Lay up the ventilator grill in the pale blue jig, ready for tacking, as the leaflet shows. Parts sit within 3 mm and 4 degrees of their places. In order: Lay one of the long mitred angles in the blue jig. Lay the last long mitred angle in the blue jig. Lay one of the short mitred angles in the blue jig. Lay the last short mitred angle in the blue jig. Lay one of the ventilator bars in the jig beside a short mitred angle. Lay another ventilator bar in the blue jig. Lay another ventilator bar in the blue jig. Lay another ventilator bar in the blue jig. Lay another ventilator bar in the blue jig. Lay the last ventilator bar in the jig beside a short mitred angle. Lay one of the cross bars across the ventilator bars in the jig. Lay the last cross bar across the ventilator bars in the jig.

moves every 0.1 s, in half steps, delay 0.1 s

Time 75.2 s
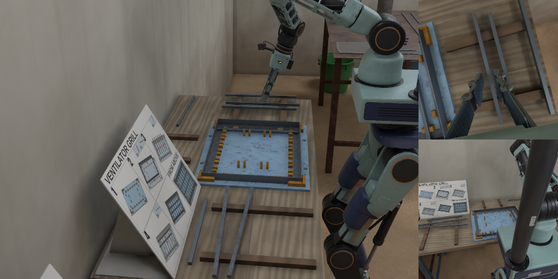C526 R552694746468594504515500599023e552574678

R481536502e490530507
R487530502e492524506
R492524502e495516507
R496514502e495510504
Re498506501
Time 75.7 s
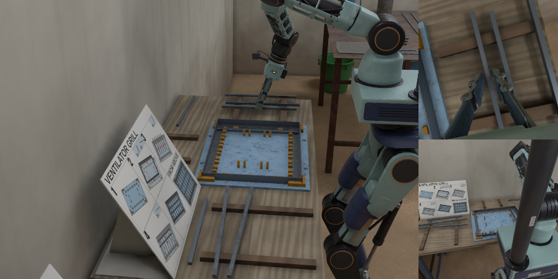C526 R547703747467594505515500599023e549581680

hold
hold
hold
hold
R500500500500500500477
hold
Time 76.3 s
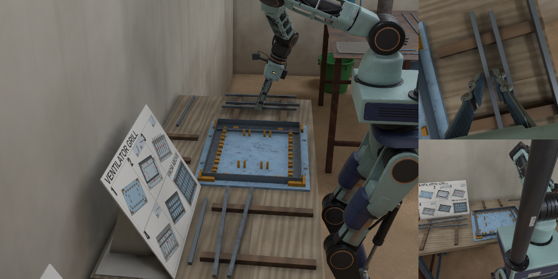C526 R547704747467594505515500599023e549581680

hold
hold
hold
hold
R500488500
R500464500
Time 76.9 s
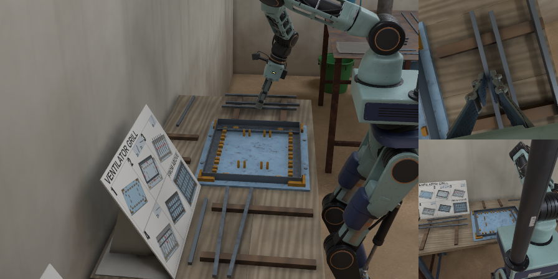C526 R547704747467594505515500599009e549581680

R498446483
R496444451
R492456424499500498500e515452426
R490476410e513466416
R490492401499500498500
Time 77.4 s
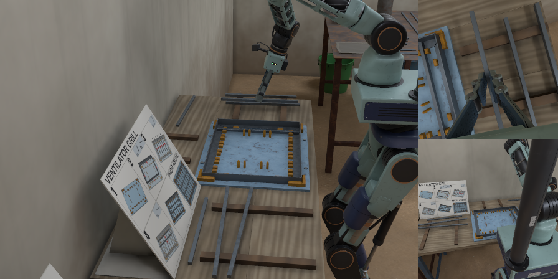C526 R546692735468595505515500599009e553570669

R490496401499500498500
R491498398498500496500e528472420
R492500400e531478421
R491500402498500496500e535478425
R491498409e538478435
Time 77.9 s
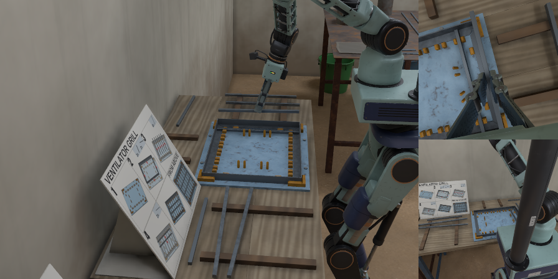C526 R543692707471595504515500599009e559562645

R491500418499498498500e536480445
R492502428499498498500e534484455
R494504436e528490462
R495508447e520496468
R495512458e510504475
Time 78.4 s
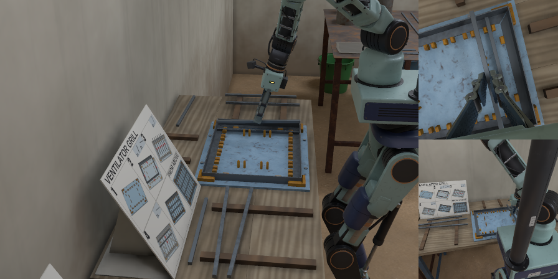C526 R540692687472596504515500599009e568558630

R499518470
R499516485
hold
hold
hold
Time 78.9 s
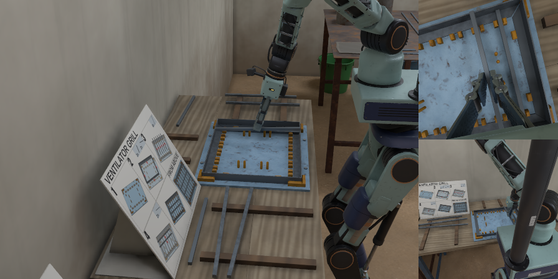C526 R540696681473596504514500599009e569560625

hold
R500510500
R498520501
R496520500
R493516499
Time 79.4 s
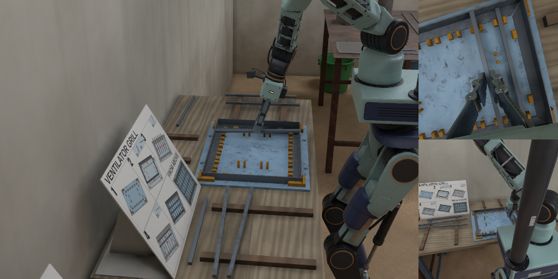C526 R540699682473596504515500599009e567562625

R496514500
R500514500500500504500
R502514499501500506500e490530485
R504514500500500504500
R503512501502500504500
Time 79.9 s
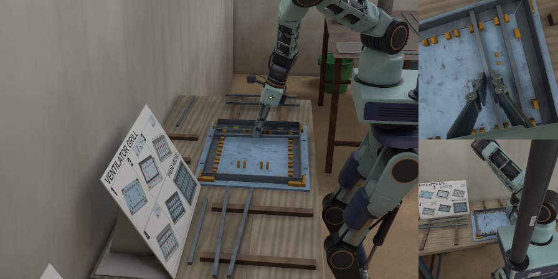C526 R539703682470595504515501599009e564568623

R503508501502500504500
R502504499
hold
hold
R500500500500500500513
hold
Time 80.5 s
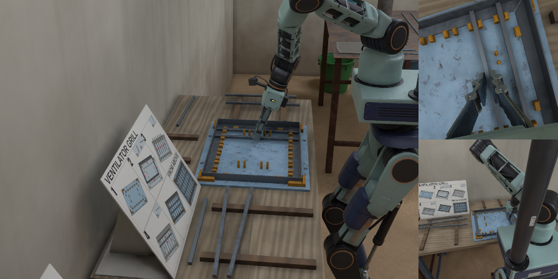C526 R539705682468595504515500599009e562572622

hold
hold
R500496500
R500470500
R503442507e535436517
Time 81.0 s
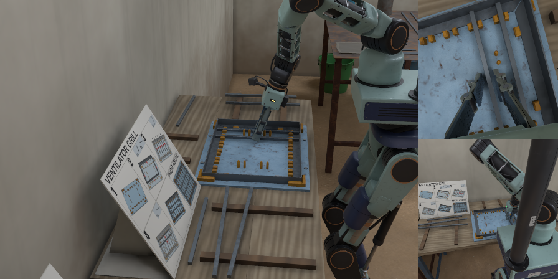C526 R539705682468595504515500599023e562572622

R515430531e534430533
R522436556e520444550
R529456579e495468563
R534476590e473496568
R538488593e462510574
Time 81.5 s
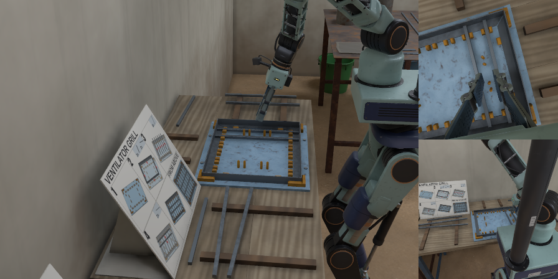C526 R544689693468595504515500599023e568557632

R538492593500500500500e462516578
R538494597e465520584
R537494595e470520585
R536494594e476518585
R538494593e484518586
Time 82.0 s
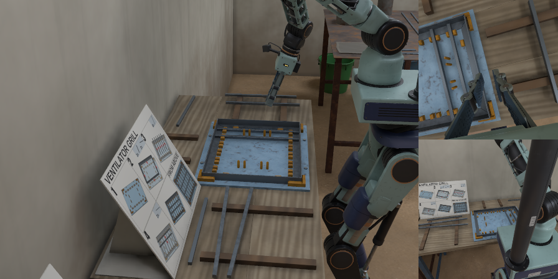C526 R554687718467594504514501599023e559561654

R535494587e491520582
R532494580501500502500e494520574
R528494573e497518568
R527496565e500516560
R522496556
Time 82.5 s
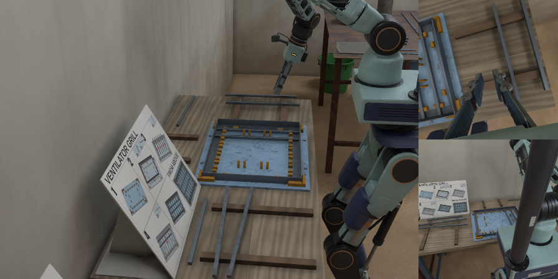C526 R564685742466594504514501599023e556566676

R521496548
R516498537
R511498528
R505498515
hold
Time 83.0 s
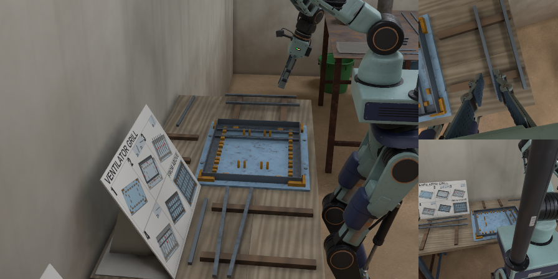C526 R569684754466594504514501599023e558568688

hold
R472520502
R445542506e477536493
R435552507e474544492
R438552505e478542495
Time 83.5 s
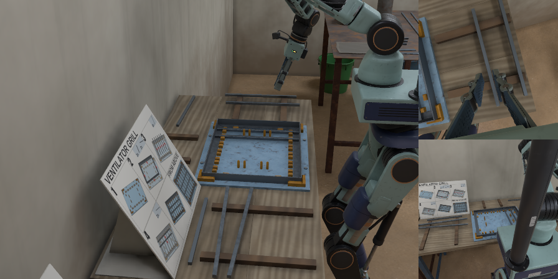C526 R564688755466594504514500599023e556572688

R453548505e482538500
R469548504
R479542503
R487532502
R494518501
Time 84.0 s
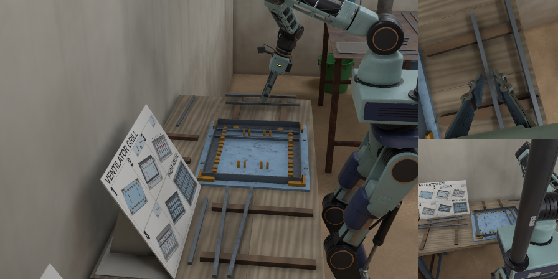C526 R552701757467594504514500599023e551582688

R498506501
hold
hold
R500498500500498500477
hold
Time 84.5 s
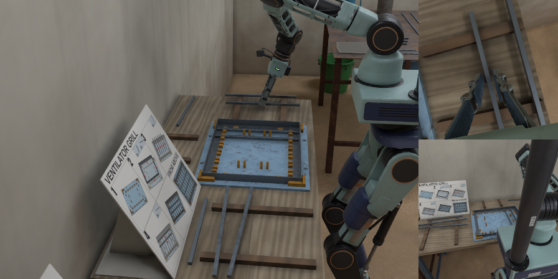C526 R551704757466594505514500599023e551584689

R500500500
hold
hold
hold
R500496500
R499476498
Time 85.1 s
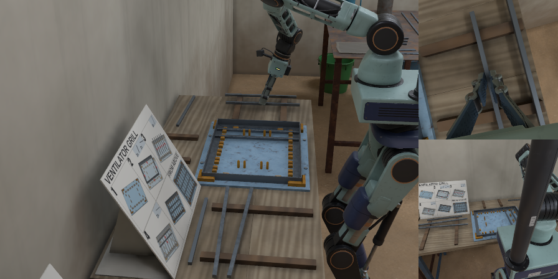C526 R551704757466594504514500599010e551584689

R499454494
R495444467e506454453
R492448437e504454429
R487464413499500498500e506454415
R487484404e508462416
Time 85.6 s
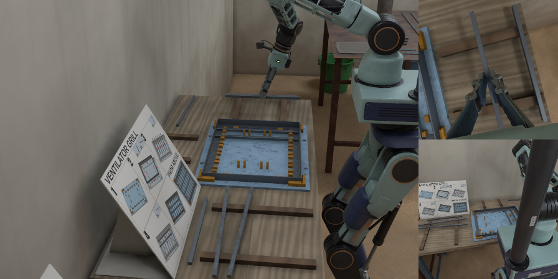C526 R550693749466594505514500599009e552575679

R484496399499500498500
R485500396499500498500
R485500396498500496500e519472415
R486498398e524476415
R486498398e531474416
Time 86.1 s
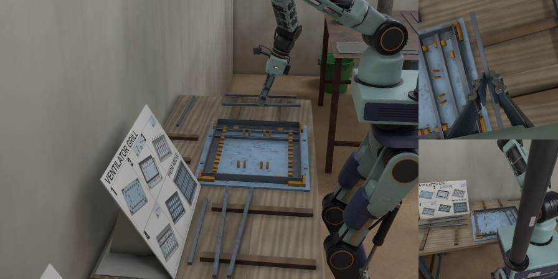C526 R546692722469595505514500599009e555566656

R486500398499500498500e538474422
R485500400e542474426
R484498399e548474430
R487498404497500499500e548476439
R487498409e548478448
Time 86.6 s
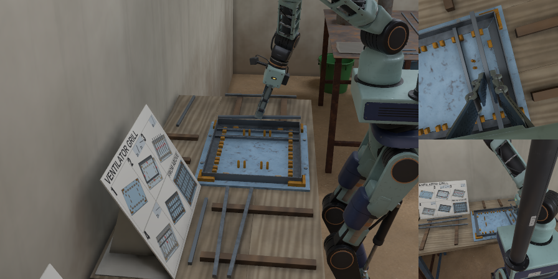C526 R542692694470595504515500599009e566559633

R488500419e543482459
R490502429499498498500e535486467
R492506442
R492510451
R494516465
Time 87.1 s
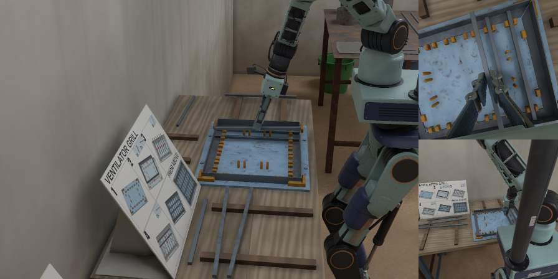C526 R539692673472596504514500599009e576555621

R499520479
R500512491
R501502497
hold
hold
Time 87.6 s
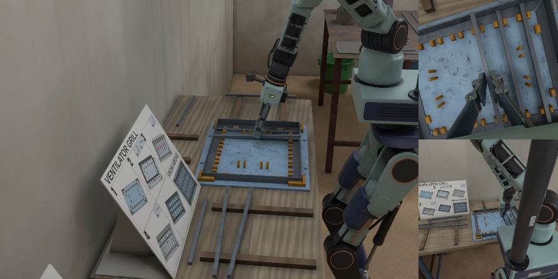C526 R538696667472596503514501599009e576557618

R500510500
R498520501e486528485
R494520501
R494516501
R496514502501502502500
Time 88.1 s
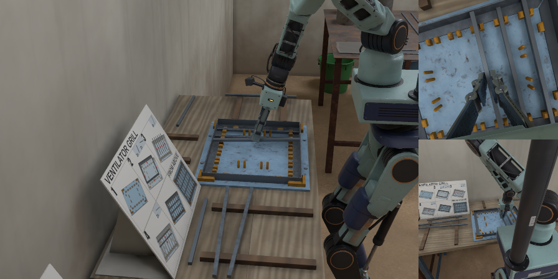C526 R537700667472596503514501599009e574562616

R500514500500502504500
R502514499501500506500
R504514498
R502512499502500504500
R501510502500500504500
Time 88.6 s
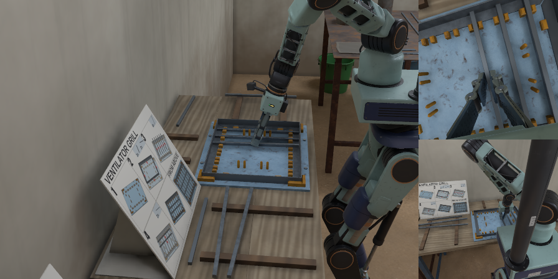C526 R537704667469595504515501599009e571568612

hold
hold
hold
R500502500500500500513
hold
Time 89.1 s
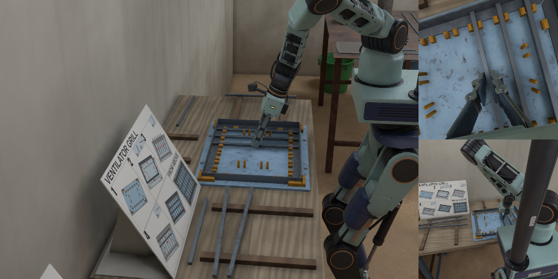C526 R537705668467594504515501599009e571571611

hold
hold
hold
hold
R500482500
R502450504e530442517
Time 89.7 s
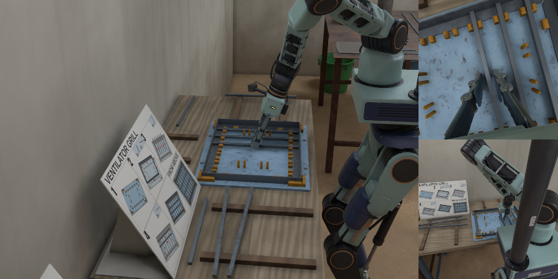C526 R537705668467594504515501599023e571571611

R507432523e533426535
R512432557e515434555
R515452586e487462564
R517478600e460494564
R520494606e444516567
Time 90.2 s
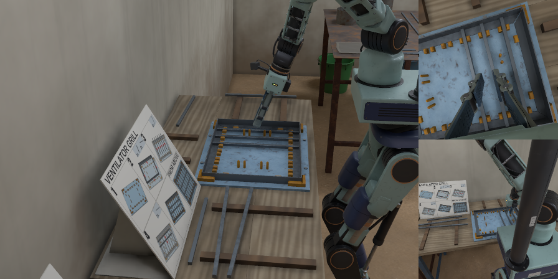C526 R540690681467594504515501599023e575556622

R522498609e440524573
R522498609e444526578
R524498610e451526583
R526498605e459524586
R530496608503500501500e466522592
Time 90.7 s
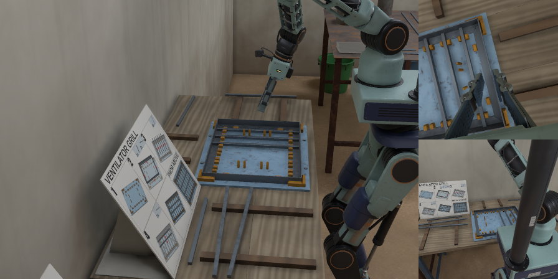C526 R546689708466594503514501599023e560562643

R531494605e475522592
R533494606e483522593
R535494605e490522594
R535492605e496522593
R535490601e500524589
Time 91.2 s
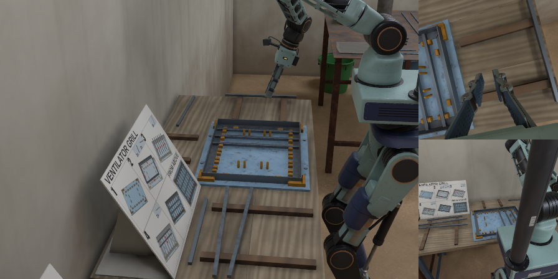C526 R556687740466594504514501599023e554568670

R533492597e507520583
R532492589e511522577
R529492579501500502500e512520567
R527494569e513518558
R522494560
